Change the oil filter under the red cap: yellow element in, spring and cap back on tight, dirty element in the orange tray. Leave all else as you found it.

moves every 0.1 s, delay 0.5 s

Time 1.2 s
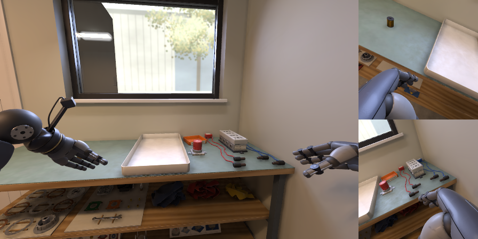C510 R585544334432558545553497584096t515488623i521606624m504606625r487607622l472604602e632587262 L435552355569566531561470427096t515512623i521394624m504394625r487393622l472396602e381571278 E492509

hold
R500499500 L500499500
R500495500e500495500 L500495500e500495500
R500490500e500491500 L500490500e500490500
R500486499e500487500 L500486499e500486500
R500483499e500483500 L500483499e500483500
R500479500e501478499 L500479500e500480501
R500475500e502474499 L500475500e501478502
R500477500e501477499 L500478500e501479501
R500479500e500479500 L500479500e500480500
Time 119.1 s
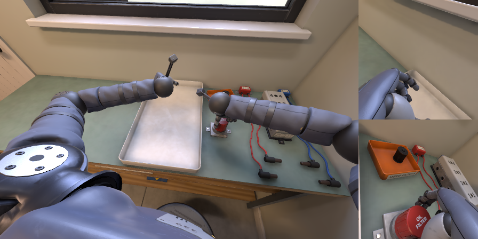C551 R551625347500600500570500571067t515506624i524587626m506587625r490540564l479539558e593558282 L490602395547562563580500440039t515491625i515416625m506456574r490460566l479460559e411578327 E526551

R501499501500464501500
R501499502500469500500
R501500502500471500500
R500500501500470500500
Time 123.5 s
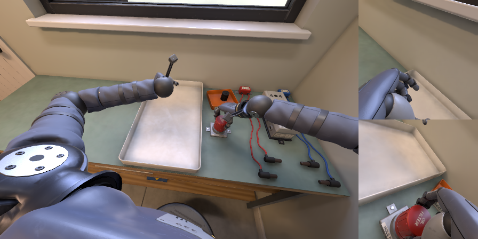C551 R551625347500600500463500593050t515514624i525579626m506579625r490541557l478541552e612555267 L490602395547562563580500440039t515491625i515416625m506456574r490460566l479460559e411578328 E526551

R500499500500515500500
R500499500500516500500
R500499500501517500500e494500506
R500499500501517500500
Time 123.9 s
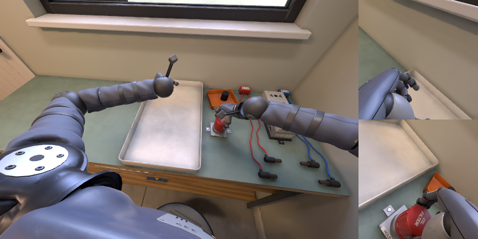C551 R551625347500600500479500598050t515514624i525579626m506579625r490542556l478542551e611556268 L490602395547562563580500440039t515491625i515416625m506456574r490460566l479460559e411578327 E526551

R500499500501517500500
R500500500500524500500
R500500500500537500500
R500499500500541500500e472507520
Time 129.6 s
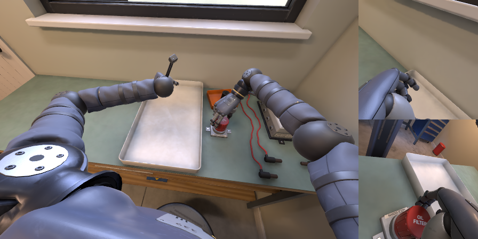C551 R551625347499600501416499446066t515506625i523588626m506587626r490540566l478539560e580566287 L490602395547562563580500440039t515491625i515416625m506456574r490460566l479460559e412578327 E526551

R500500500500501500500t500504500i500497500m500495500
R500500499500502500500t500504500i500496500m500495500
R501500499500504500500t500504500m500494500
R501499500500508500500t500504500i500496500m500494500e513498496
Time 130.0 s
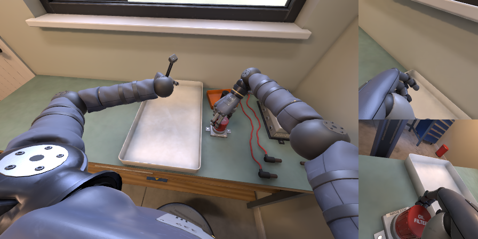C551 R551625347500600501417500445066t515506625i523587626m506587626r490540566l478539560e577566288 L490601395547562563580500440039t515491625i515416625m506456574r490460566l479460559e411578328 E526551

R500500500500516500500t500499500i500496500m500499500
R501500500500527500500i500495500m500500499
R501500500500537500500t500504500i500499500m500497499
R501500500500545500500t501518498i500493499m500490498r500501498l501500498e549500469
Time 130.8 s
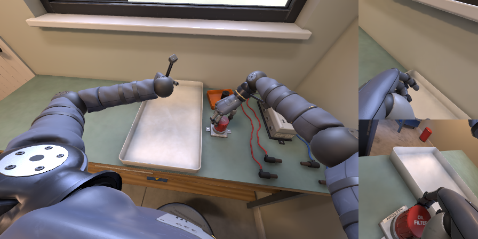C551 R551625347501600500403501475055t515510625i524580626m507581626r490540566l478539560e589567283 L490602395547562563580500440039t515491625i515416625m506456574r490460566l479460559e411578327 E526551

R500499500500534500500t503532492l500500498
R501499500500531501500r500500497l500500498
R501500499500530501500i498482497l500500498e503488498
R501499499500532500500e502497498
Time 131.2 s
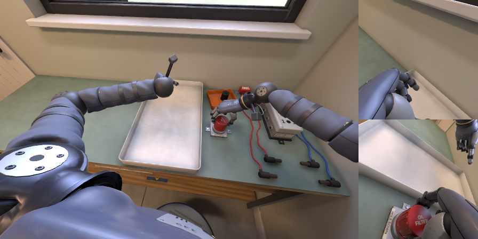C551 R551626347501600500409501542050t514515624i524580626m506580625r490540563l479539557e607566271 L490602395547562563580500440039t515491625i515416625m506456574r490460566l479460559e411578328 E526551

R500499499500534500500r499501497l500501498
R500500500500536500500
R500500500501542500500
R500499500501548500500m500481494r500501499l500501499e481509517
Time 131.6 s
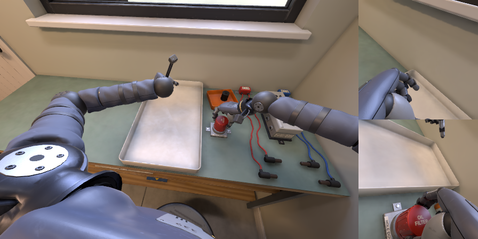C551 R551626347500600500441500581050t515514625i524579625m506579626r491540560l479540554e612556267 L490602395547562563580500440039t515491625i515416625m506456574r490460566l479460559e411578327 E526551

R500499500500551500500
R500499500500552500500
R500499500500553500500r500502499e462510525
R500499500500553500500
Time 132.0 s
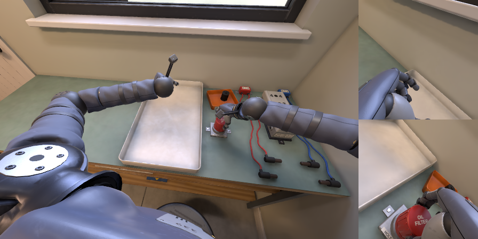C551 R551625347500600500489500599050t515514624i524579626m506579626r490541557l479541552e611556268 L490602395547562563580500440039t515491625i515416625m506456574r490460566l479460559e411578327 E526551

R500499500500553499500
R500499500500553499500e457511517
R500499500500553500500
R500499500500551500500e458507512
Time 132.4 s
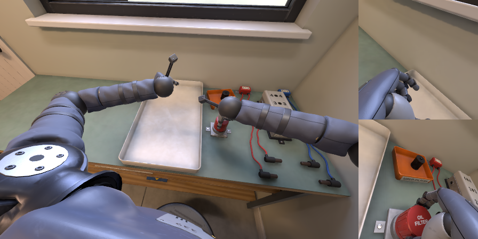C551 R551625347499600500562500579050t515514624i524579626m506578625r490542557l478541551e601561277 L490601395547562563580500440039t515491625i515416625m506456574r490460566l479460559e411578327 E526551

R500499499500544500500e464497511
R500499499500534499500e472490508
R500499500500519499500
hold
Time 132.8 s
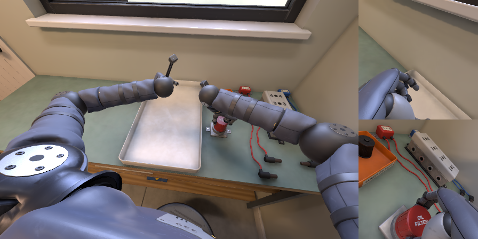C551 R551626347500600500599500510050t514514624i524578626m506578625r490543556l478541551e583567286 L490602395547562563580500440039t515491625i515416625m506456574r490460566l479460559e411578327 E526551

hold
hold
R500498500500499500500t502526495i498487498m500486496
Rt501509499i499496499m500495499
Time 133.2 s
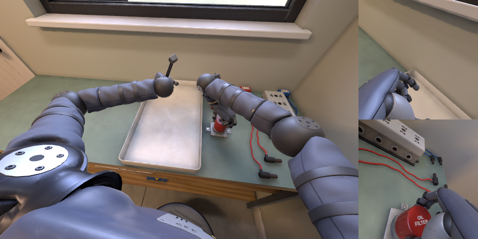C551 R551625347500600500588500453050t514514624i524579626m506578625r490543556l478541551e567566290 L490602395547562563580500440039t515491625i515416625m506456574r490460566l479460559e411578327 E526551

R500497500500496500500t500499500i500501500m500501500
R500496499500490500500t500498500i500502500m500502500
R500497500500480500500t499497500i500503500m500503500
R500499500500469500500t500496500i500504500m500504500e524490496
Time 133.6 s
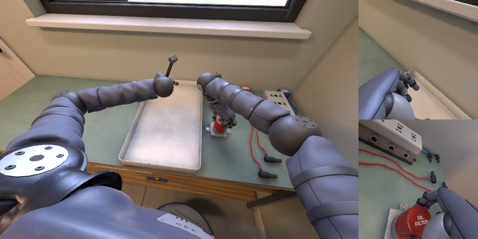C551 R551625347500600500587500451050t514514624i524579626m506578625r490543556l478541551e566566291 L490601395547562563580500440039t515491625i515416625m506456574r490460566l479460559e411578327 E526551

R500501500500458500500t500493500i500507500m500508500r500498504l500499502
R501501499500451500500t500495500i500505500m501505500r500499503l500498505
R501501499500448500500t500498500r500498507l500499504
R500501499500447500500r500500504e543494481
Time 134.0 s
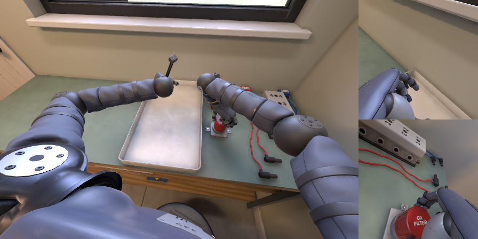C551 R551625347500600500592500461055t515511625i524581626m506581626r490543556l478541551e568565290 L490602395547562563580500440039t515491625i515416625m506456574r490460566l479460559e411578327 E526551

R499501499500447500500r500500504l501500502
R500501500500447500500r500500502
R500500500500447500500r500500502l500500502e537491475
R500500500500448500500l500500502
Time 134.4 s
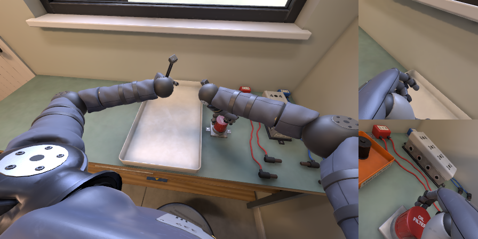C551 R551625347500600500597500526067t514505625i524587626m506588626r490542559l478540554e582561287 L490602395547562563580500440039t515491625i515416625m506456574r490460566l479460559e411578327 E526551

R500500500500451501500r500500502e525491479
R501500500500455501500r500499501
R501500500500460501500r500499501
R501500501500466501500l500499501
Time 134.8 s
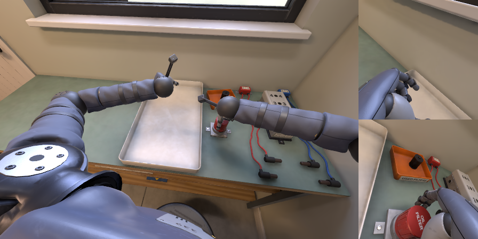C551 R551625347500600500547500588067t514506625i524587626m507587626r490541564l479540557e599558278 L490602395547562563580500440039t515491625i515416625m506456574r490460566l479460559e411578327 E526551

R501499502500470500500
R501499502500471500500
R500500501500470500500
R500500500500469500500l501500500e497531500
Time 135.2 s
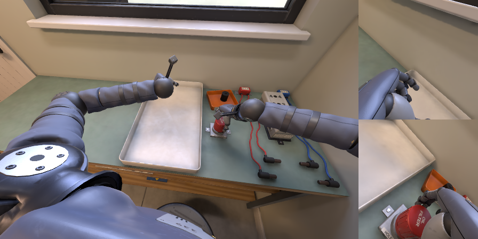C551 R551627347501600500477500597067t514506625i524587626m507587626r490541566l478540559e610555269 L490603395547562563580500440039t515491625i515416625m506456574r490460566l479460559e411578327 E526551

R500500499500468500500
R500501499500464500500
R499499501500457500500
R499501500500452500500
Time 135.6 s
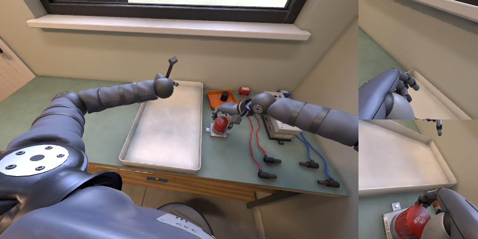C551 R551626347501600500436500577067t514506625i524587626m507587626r490540566l478539560e612554268 L490603395547562563580500440039t515491625i515416625m506456574r490460566l479460559e411578327 E526551

R499500500500449500500
R500500500500450500500
R500500500500457499500
R500499500501470499500
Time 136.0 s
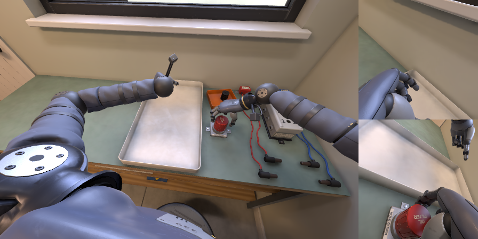C551 R551625347500600500406500534067t514506625i524587626m507587626r490540566l479539559e608565270 L490601395547562563580500440039t515491625i515416625m506456574r490460566l479460559e411578328 E526551

R501499500501485499500
R502500499
hold
R501500500
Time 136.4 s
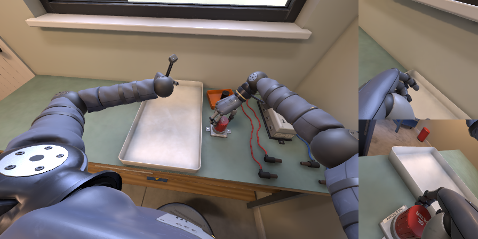C551 R551625347499600500407499462067t514506625i524587626m507587626r490540566l479539559e589568283 L490602395547562563580500440039t515491625i515416625m506456574r490460566l479460559e411578327 E526551

R500500500500500499500
Rt501502500i499498500m500497500
Rt501504500i499495500m500495500
R501500500500501500500t500504500
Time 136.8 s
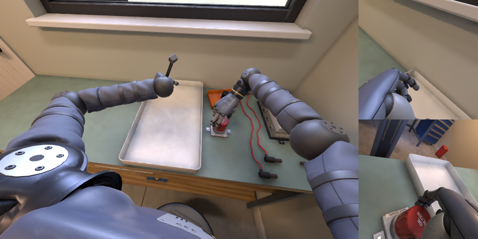C551 R551625347499600501417500444067t514506625i524587626m507587626r490540566l479539559e577566288 L490601395547562563580500440039t515491625i515416625m506456574r490460566l479460559e411578328 E526551

R501500500500502500500t500504500i500495500m500495500
R500500500500502500500t500504500i500495500m500494500
R500499500500506500500t500504500i500495500e510497497
R500499500500512500500t500504500i501500500m500500499
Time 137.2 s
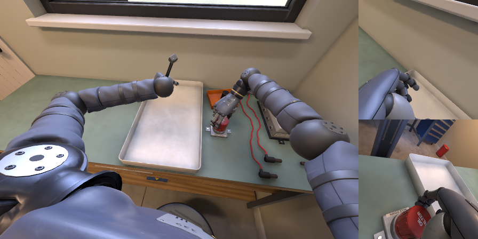C551 R551625347500600501417500444065t515507625i524586625m507586626r490540566l479539559e578566288 L490601395547562563580500440039t515491625i515416625m506456574r490460566l479460559e411578327 E526551

R501500500500521500500t501509499i500496499m500495498
R501501500500531500500t502521497i499490499m499489497r500500497l500500498
R501500500500541500500t503532493i498483498m499482496e548504472
R501500500501548501500i498483498m499482496r500500497l501500497
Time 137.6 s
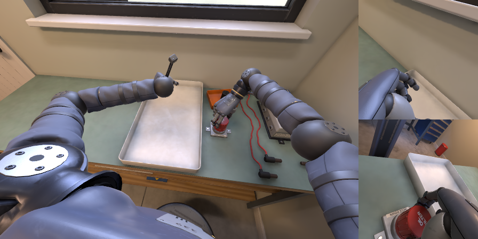C551 R551625347500600500415500447055t515511625i523581626m507580626r490540566l479539559e578566288 L490601395547562563580500440039t515491625i515416625m506456574r490460566l479460559e411578328 E526551

R501500500501548501500t503533492i498482497m500481495r500500497l501501497e542495470
R501500500500544501500r500500497e532483476
R501500500500541500500r500500497l500500498
R501500500501536500500r500500497l500500498
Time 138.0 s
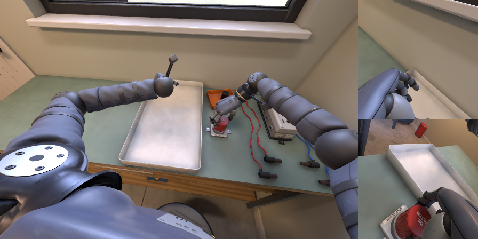C551 R551625347501600500402501482051t515514624i524580625m506580625r490540564l479539558e591567282 L490602395547562563580500440039t515491625i515416625m506456574r490460566l479460559e411578327 E526551

R501500500501532500500
R501500500500530500500r500501497l500501498
R501500500500531500500e502491498
R500500499500533500500
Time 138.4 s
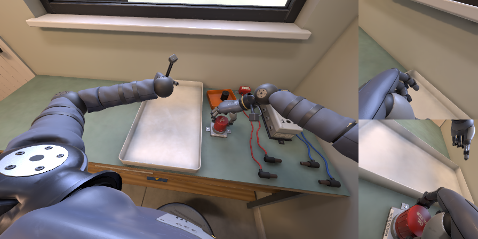C551 R551626347500600500413501549050t515514624i524579626m507580625r490540561l479540555e608564270 L490602395547562563580500440039t515491625i515416625m506456574r490460566l479460559e411578328 E526551

R500500499500534501500r499501499l500501499
R500500500500538500500
R500500500500545500500e485510514
R500500500501542500500r500501499l500501499
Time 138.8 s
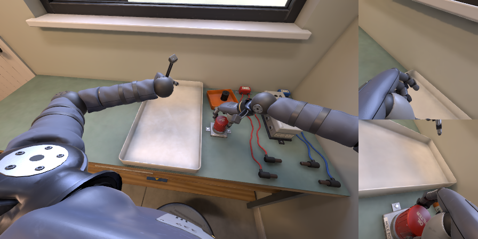C551 R551626347501600500446500584050t515514624i524579626m507579625r491541558l479540553e612555267 L490602395547562563580500440039t515491625i515416625m506456574r490460566l479460559e411578327 E526551

R500500500501530500500
R501500500500521500500
R501500500500518500500
R500500500500518499500e487500510
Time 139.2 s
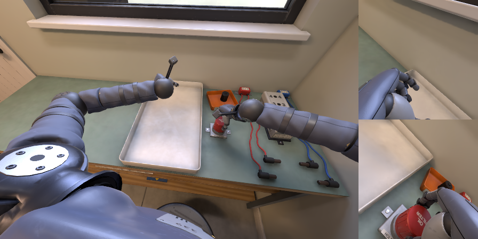C551 R551627347500600500498500600050t515514624i524579626m507580625r490542557l478541552e610558269 L490603395547562563580500440039t515491625i515416625m506456574r490460566l479460559e411578327 E526551

R500500500500518499500
R500500500500517500500
R500500500500517500500
R500500500500517500500
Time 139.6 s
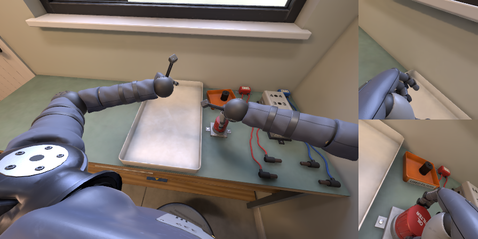C551 R551626347499600500540500592050t516514624i524579626m507579625r490542556l478542551e604561274 L490602395547562563580500440039t515491625i515416625m506456574r490460566l479460559e411578328 E526551

R500500500500517500500
R500500500500517499500e486501508
R500500500500518499500
R500500500500526500500
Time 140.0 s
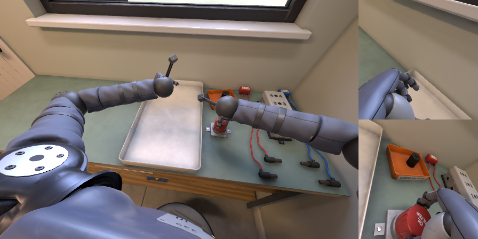C551 R551625347500600500563500577050t515514624i524579626m507579625r490542556l478542551e599562278 L490602395547562563580500440039t515491625i515416625m506456574r490460566l479460559e411578327 E526551

R501500500500539500500
R500500500500548500500e461510514
R500500500500552500500
R500500500500548499500e460501511
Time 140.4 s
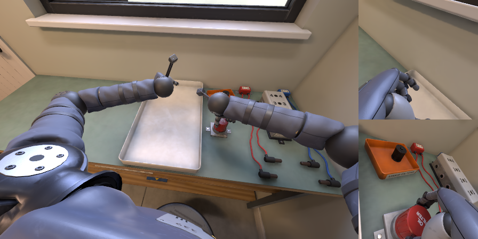C551 R551625347500600500581500558050t515514624i524579626m507579625r490542556l478542551e593563282 L490602395547562563580500440039t515491625i515416625m506456574r490460566l479460559e411578328 E526551

R500500500500539499500e466492510
R500499500501526500500
R500499500501512500500e491497502
hold
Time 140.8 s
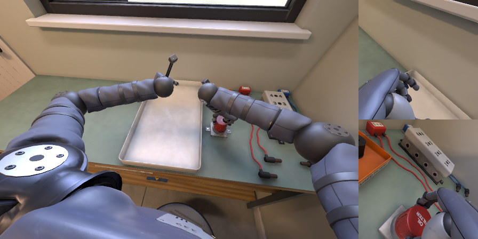C551 R551626347499600500600501500050t515514624i524578625m507579625r490542556l478542551e581567287 L490602395547562563580500440039t515491625i515416625m506456574r490460566l479460559e411578328 E526551

hold
hold
Rt501517498i499491499m500491499
R500498500500498500500t499500500i500499500m500499500
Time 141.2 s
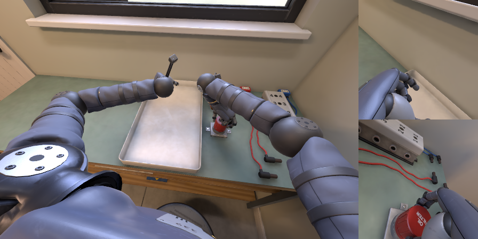C551 R551626347500600501587501452050t515514624i524578625m507579625r490542556l478542551e567567290 L490602395547562563580500440039t515491625i515416625m506456574r490460566l479460559e411578327 E526551

R500498500500495500500t500498500i500501500m500501500
R500498500500491500500t500498500i500503500m500502500
R500498500500481500500t500497500i500504500m500504500
R500499500500469500500t500492500i500508500m500508500r500499502l500499501e525491496
R501500500500458500500t500494500r500497503l501498505
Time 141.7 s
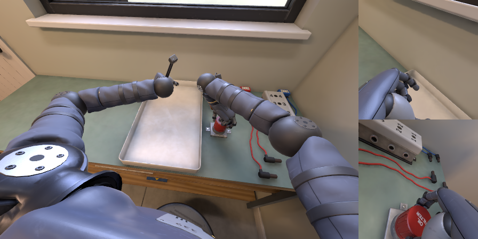C551 R551626347500600501587500451051t515513625i524579626m507580626r490542556l478542551e566566291 L490602395547562563580500440039t515491625i515416625m506456574r490460566l479460559e411578327 E526551

R501501499500451500500t500497500i500503500m500503500r500498506l500499503
R501501499500448500500l501498505
R500501499500447500500t500501500r500500503l500499504e543494481
R500500500500447500500r500500502
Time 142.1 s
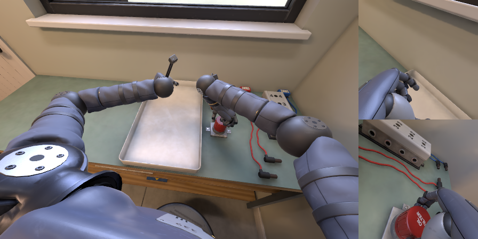C551 R551625347500600501596500472058t515510625i524583626m507583626r490542556l478542551e570566290 L490602395547562563580500440039t515491625i515416625m506456574r490460566l479460559e411578327 E526551

R500501499500447500500r500500502
R500500499500447500500r500500502l501500502e537489475
R500500500500447500500r500500502
R500500500500451500500r500500502
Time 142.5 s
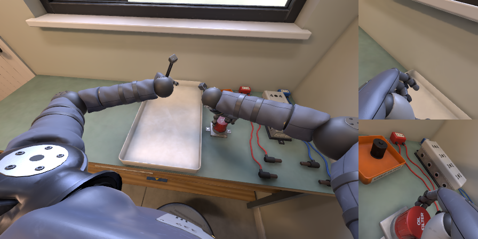C551 R551625347500600500589500545067t515505625i524587626m507588626r490540562l478540556e586560285 L490602395547562563580500440039t515491625i515416625m506456574r490460566l479460559e411578327 E526551

R500501500500456501500e517490485
R500500501500460501500
R501499502500466501500
R501499501500470500500
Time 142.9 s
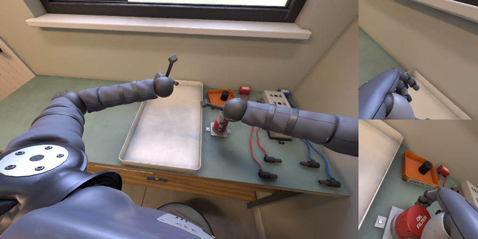C551 R551626347500600500529500596067t515506625i524587626m507588626r490540564l479539559e603557275 L490602395547562563580500440039t515491625i515416625m506456574r490460566l479460559e411578327 E526551

R501500501500471500500
R501500501500470500500
R500500501500469500500e496533501
R499500500500468500500
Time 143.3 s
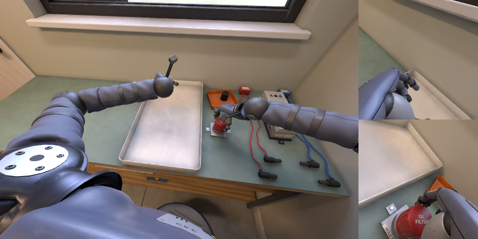C551 R551626347501600500464500593067t515506625i524587626m507588626r490540566l479539560e611553268 L490602395547562563580500440039t515491625i515416625m506456574r490460566l479460559e411578327 E526551

R500501499500464500500
R500499500500457500500
R500500500500452500500
R499500500500448500500
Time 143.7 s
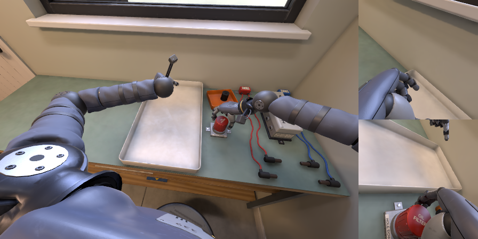C551 R551626347501600500427501569067t515506625i524587626m507588626r490540566l479539560e612555268 L490602395547562563580500440039t515491625i515416625m506456574r490460566l479460559e411578328 E526551

R499500500500450500500
R499500500500458499500
R500499500501470499500
R501499500501485499500
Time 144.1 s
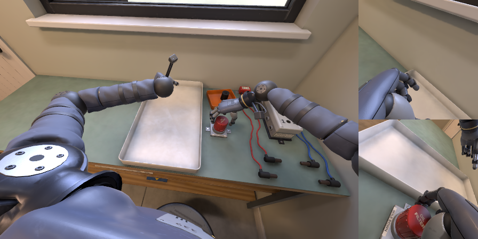C551 R551625347500600500401500517067t515506625i524587626m507588626r490540566l479539560e605567273 L490602395547562563580500440039t515491625i515416625m506456574r490460566l479460559e411578328 E526551

hold
R502500500500499498500
R501500500
hold
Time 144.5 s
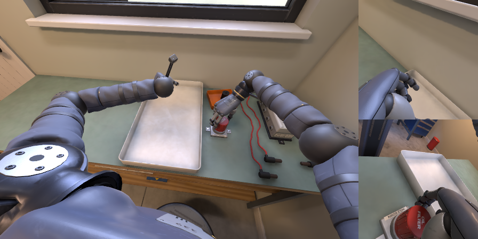C551 R550626347499600500413499451067t515506625i524587626m507588626r490540566l479539560e583567285 L490602395547562563580500440039t515491625i515416625m506456574r490460566l479460559e411578327 E526551

Rt500504500i500496500m500495500
R501500500500501500500
Rt500504500i500496500m500495500
R500500499500502500500t500504500i500496500m500494500
